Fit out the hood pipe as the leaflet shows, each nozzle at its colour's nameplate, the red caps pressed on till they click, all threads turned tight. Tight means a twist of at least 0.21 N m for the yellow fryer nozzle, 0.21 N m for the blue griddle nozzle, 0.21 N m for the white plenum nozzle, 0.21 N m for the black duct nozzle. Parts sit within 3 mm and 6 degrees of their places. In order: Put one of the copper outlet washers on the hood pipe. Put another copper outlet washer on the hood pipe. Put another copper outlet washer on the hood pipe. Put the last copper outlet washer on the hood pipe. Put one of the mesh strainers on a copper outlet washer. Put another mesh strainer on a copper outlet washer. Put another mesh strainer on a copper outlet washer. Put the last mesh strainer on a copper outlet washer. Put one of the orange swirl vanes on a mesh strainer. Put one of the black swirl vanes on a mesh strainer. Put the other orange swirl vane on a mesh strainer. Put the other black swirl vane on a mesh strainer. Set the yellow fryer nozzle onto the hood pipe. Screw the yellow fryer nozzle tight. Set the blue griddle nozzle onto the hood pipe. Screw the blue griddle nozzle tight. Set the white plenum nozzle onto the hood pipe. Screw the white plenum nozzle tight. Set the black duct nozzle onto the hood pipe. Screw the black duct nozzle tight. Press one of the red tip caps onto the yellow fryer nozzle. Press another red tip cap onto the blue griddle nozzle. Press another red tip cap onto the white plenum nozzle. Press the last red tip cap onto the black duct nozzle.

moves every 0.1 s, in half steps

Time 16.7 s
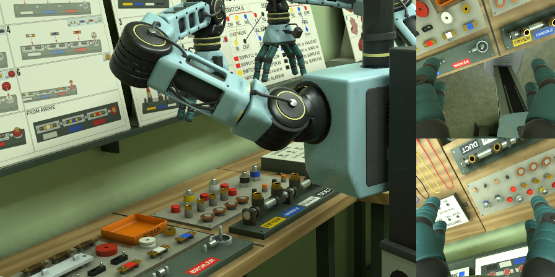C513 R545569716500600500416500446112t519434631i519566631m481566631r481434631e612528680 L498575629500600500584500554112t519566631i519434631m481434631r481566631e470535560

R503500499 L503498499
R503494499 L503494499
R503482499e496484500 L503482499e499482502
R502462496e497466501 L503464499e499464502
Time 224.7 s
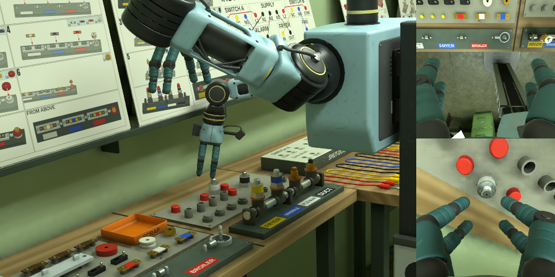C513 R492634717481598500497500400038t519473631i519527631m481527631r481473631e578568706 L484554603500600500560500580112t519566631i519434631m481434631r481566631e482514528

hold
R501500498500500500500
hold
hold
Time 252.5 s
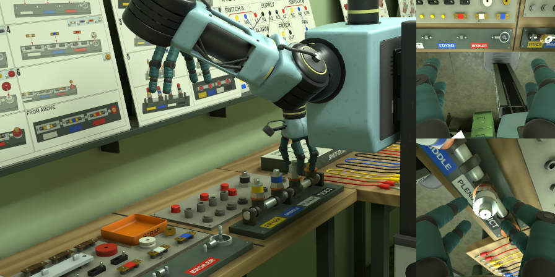C513 R554627692507600504453500588044t518470631i519530631m481529631r481471631e623565712 L484554603500600500560500580112t519566631i519434631m481434631r481566631e482514528

R487506514500358500500
R486506511500358500500
R483506507502358501500
R483506503502358501500
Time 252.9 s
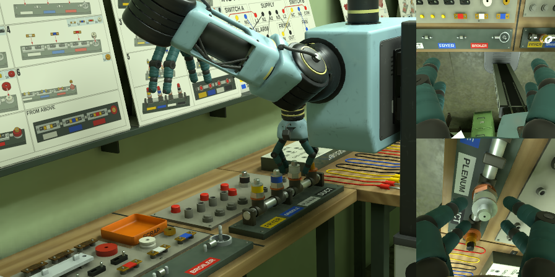C513 R551628695502600508403500523044t518470631i519530631m481529631r481471631e623565712 L484554603500600500560500580112t519566631i519434631m481434631r481566631e482514528

R481504497500358500500
R481504493500358500500e496492503
R483504489500358500500e496490503
R485504486499358502500e498488504
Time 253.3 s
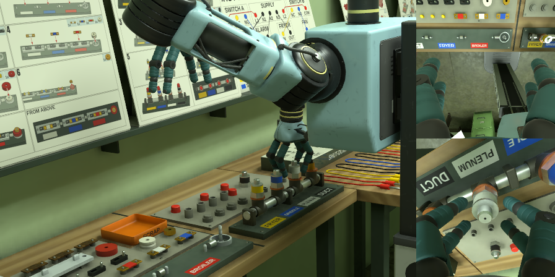C513 R548629694495600507419500441044t518470631i519530631m481529631r481471631e623564712 L484554603500600500560500580112t519566631i519434631m481434631r481566631e482514528

R488502483500358500500
R494502481500358500500
R497500483502384501500
R499500488499430502500
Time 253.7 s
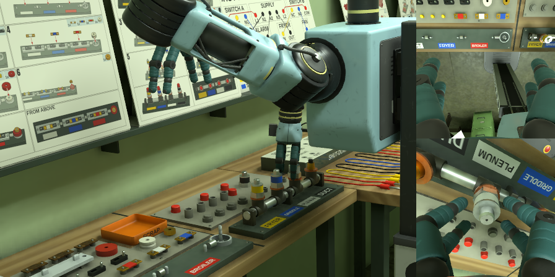C513 R546630691492600501488500401044t518470631i519530631m481529631r481471631e622563712 L484554603500600500560500580112t519566631i519434631m481434631r481566631e482514528

hold
R501498498500492500500
hold
hold
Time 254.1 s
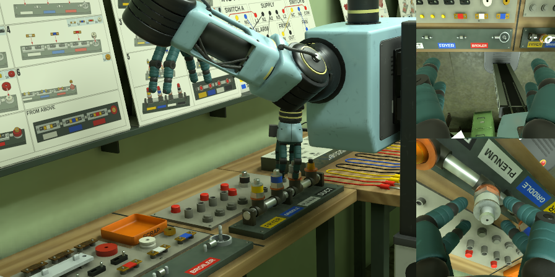C513 R546630691492600500502500400044t518470631i519530631m481529631r481471631e623563712 L484554603500600500560500580112t519566631i519434631m481434631r481566631e482514528

Rt500506500i500494500m500495500r500506500
Rt500512500i500488500m500489500r500512500
Rt500512500i500488500m500488500r500512500
Rt500505500i500495500m500495500r500505500
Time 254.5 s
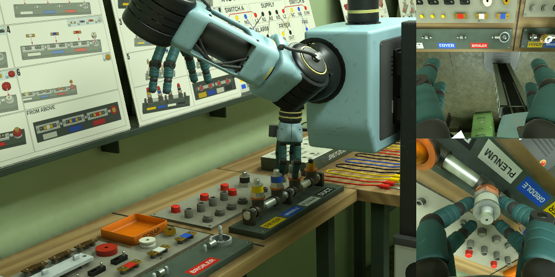C513 R546630690492600500501500400027t518480631i519523632m481520631r481481631e623563712 L484554603500600500560500580112t519566631i519434631m481434631r481566631e482514528

Rt500504498i500489496m500492497r500508497
Rt500514494i500475489m500480491r500521490
Rt500522489i500463480m500469483r500531482
R502500501500504500500m500475486r500525485
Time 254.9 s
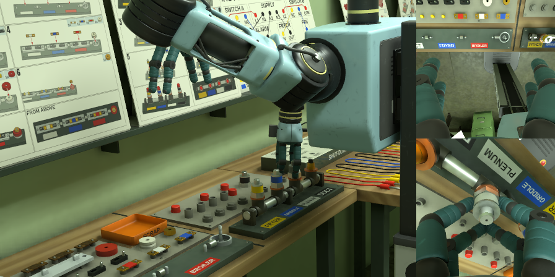C513 R546630690492600500501500400024t518481630i519521631m481506625r481495625e622563712 L484554603500600500560500580112t519566631i519434631m481434631r481566631e482514528

R502498501500516500500t500525489i500461479m500480488r500520488
R503498504500536500500
R505498509500572500500
R507498512500604500500
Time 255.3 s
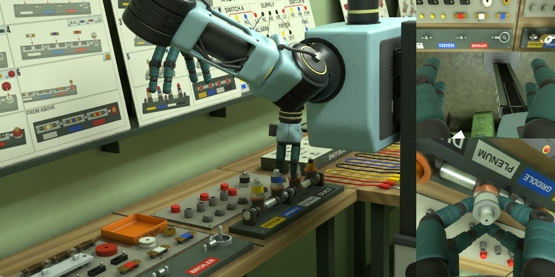C513 R546630692492600502473499404023t518481630i519521631m481506626r481496625e623563712 L484554603500600500560500580112t519566631i519434631m481434631r481566631e482514528

R511498514500624500500
R514498513500630500500
R515498510501632498500
R517498506501634498500
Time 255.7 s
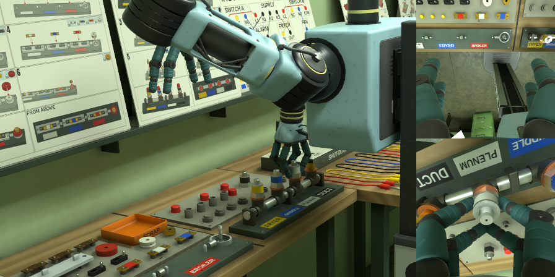C513 R548630694496600507413500450023t518481630i519521631m481506626r481496625e623564712 L484554603500600500560500580112t519566631i519434631m481434631r481566631e482514528

R519498503501634498500e496504500
R519498498502634501500e496502500
R519498494502634501500
R518498491500634500500
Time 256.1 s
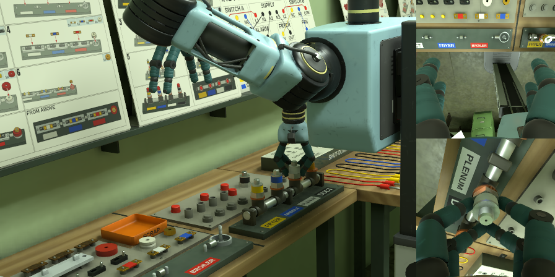C513 R552630695502600508404500528023t518481630i519520631m481506626r481496625e623565712 L485554603500600500560500580112t519566631i519434631m481434631r481566631e482514528

R515500487500634500500
R514498485500634500500
R511498483500634500500
R507498481500634500500
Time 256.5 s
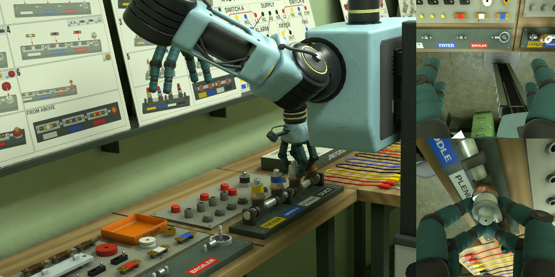C513 R555630692508600504454500589023t518481630i519520631m481506626r481496625e623567711 L485554603500600500560500580112t519566631i519434631m481434631r481566631e482514528

R503500479500634500500
R499500479500632500500e498506499
R495500482499622502500
R493498483499610502500
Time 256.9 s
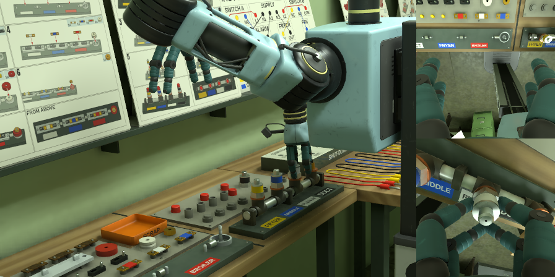C513 R555630689508600498529500596023t518481630i519520631m481506626r481496625e623568711 L485554603500600500560500580112t519566631i519434631m481434631r481566631e482514528

R493498488500592500500
R492500489500578500500
R493498492500562500500
R494498495499550502500
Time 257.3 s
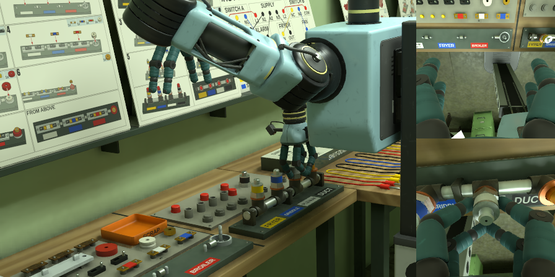C513 R554630687507600495565499576023t517481630i519520631m481506626r481496625e623569710 L484554603500600500560500580112t519566631i519434631m481434631r481566631e482514528

R493498496499538502500
R495498497499528502500
R496498498500518500500
hold
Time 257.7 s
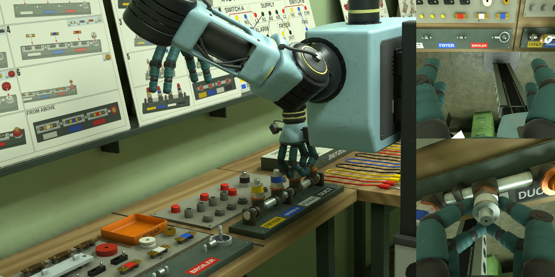C513 R553630687506600493578500562023t517481630i519521631m481506626r481496625e623570710 L485554603500600500560500580112t519566631i519434631m481434631r481566631e482514528

hold
Rt502524489i499462478
Ri499462478
Ri499462478
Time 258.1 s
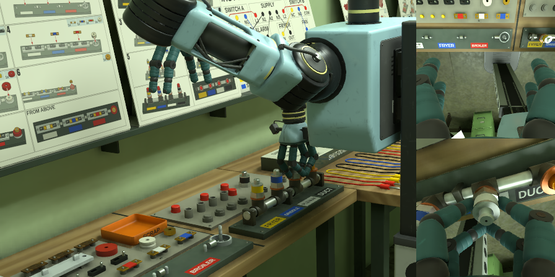C513 R553630687506600493579500562023t517481630i519521631m481506626r481496625e623570710 L484554603500600500560500580112t519566631i519434631m481434631r481566631e482514528

Rt501513496i499479492m500489495r500510495
R498498499501502503500t499500500i500500501m500499500r500499500
Rt500498500i500502500m500502500r500498500
R500500500t500496500i500504500m500504500r500496500
Rt501493500i500506499m500512502r500488502
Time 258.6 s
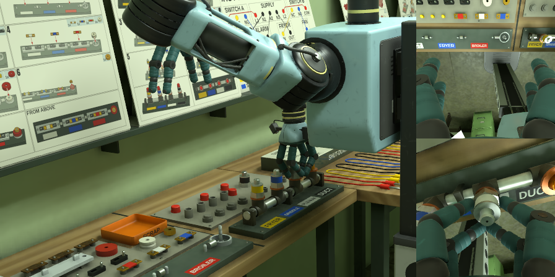C513 R553630687505600494579500561030t517478630i519524632m481508626r481493626e624570710 L484554603500600500560500580112t519566631i519434631m481434631r481566631e482514528

Rt501493500m500514503r500485504
Rt501497501i500502500m500514504r500485504
Rm500510503r500489503
R501484498i500499500
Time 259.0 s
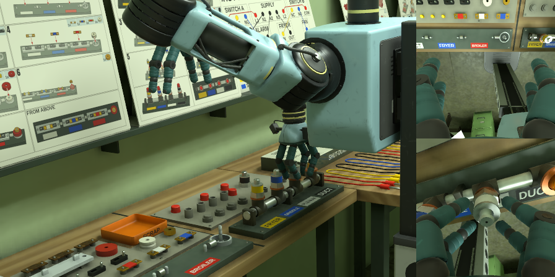C513 R553630687505600493579500561039t518473631i519528631m481523630r481477630e624570710 L484554603500600500560500580112t519566631i519434631m481434631r481566631e482514528

R501460498m500504501r500496501
R494438508500494500500
R483426525499486502500
R478434540498458504500r500499500
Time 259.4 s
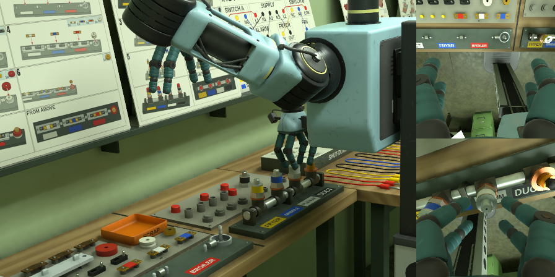C513 R552622688505600494577501564038t518473632i519528631m481527631r481474631e623567711 L484554603500600500560500580112t519566631i519434631m481434631r481566631e482514528

R482456545498420508500
R490478544497388510500
R491490547498370513500e505482504
R485496548499366515500
